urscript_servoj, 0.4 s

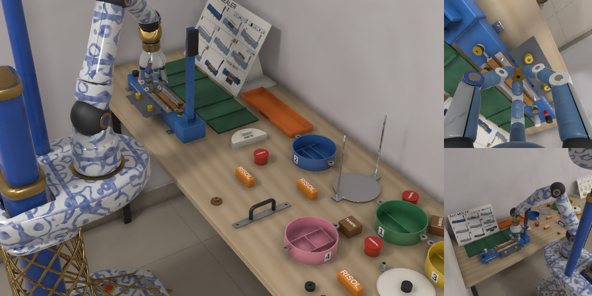R joints -30 23 12 110 -7 49 -69, 382 273 147, 0 -2 -100, -43 90 -2, 14, tips 0 -15 146, 14 8 146, -13 7 146. Torso joints 529. Base. Camera -398 -1483 1245, 42 70 -58, 86 -51 0
servoj([-0.5296, 0.3947, 0.2179, 1.9141, -0.1254, 0.8608, -1.2041])
rq_move(230)
set_thumb([0.000, -0.015, 0.146])
set_index([0.014, 0.008, 0.146])
set_middle([-0.013, 0.007, 0.146])
set_torso([0.529])
set_base([0.000, 0.000, 0.0000])

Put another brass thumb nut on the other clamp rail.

servoj([-0.6489, 0.6160, 0.2415, 1.5615, -0.1771, 0.9949, -1.1399])
rq_move(255)
set_thumb([0.000, -0.008, 0.143])
set_index([0.003, 0.001, 0.140])
set_middle([-0.003, 0.004, 0.142])
